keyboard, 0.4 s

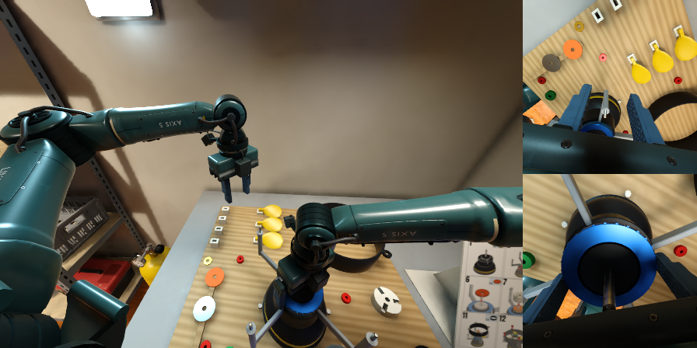R 91 438 199, 1 100 0, 86 -1 51, 107. L -63 293 363, 0 100 0, 75 0 66, 46. Base. Camera 583, 0 54 84, 100 0 0

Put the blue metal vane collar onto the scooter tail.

R> a2 s1 e50 x6
